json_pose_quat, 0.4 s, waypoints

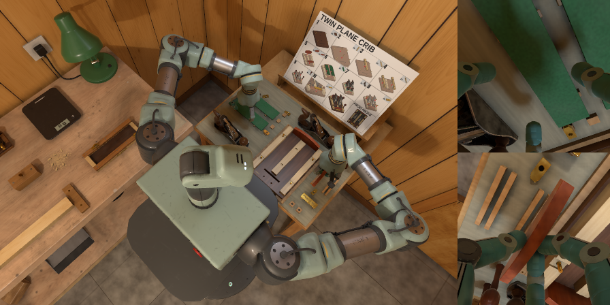R 466 -164 86, 0 0 -100, -3 100 0, 9, tips 0 -16 146, 8 7 144, -8 7 144. L 475 246 60, 0 0 -100, 100 1 0, 80, tips 0 48 147, 42 -24 147, -41 -24 147. Base. Camera -53 -159 1153, 28 27 -92, 70 -72 0
{"right": {"position": [0.466, -0.164, 0.086], "rotation": [0.000, -0.014, 1.000, 0.000], "gripper": 0.009, "thumb": [0.000, -0.016, 0.146], "index": [0.008, 0.007, 0.144], "middle": [-0.008, 0.007, 0.144]}, "left": {"position": [0.475, 0.246, 0.060], "rotation": [0.000, -0.705, -0.709, 0.003], "gripper": 0.080, "thumb": [0.000, 0.048, 0.147], "index": [0.042, -0.024, 0.147], "middle": [-0.041, -0.024, 0.147]}, "base": [0.000, 0.000, 0.000]}

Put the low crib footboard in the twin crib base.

{"right": {"position": [0.361, -0.169, 0.111], "rotation": [0.002, -0.289, 0.957, -0.015], "gripper": 0.000, "thumb": [0.000, -0.008, 0.143], "index": [0.005, 0.002, 0.141], "middle": [-0.004, 0.002, 0.141]}, "left": {"position": [0.474, 0.246, 0.060], "index": [0.042, -0.024, 0.146], "middle": [-0.041, -0.024, 0.146]}}
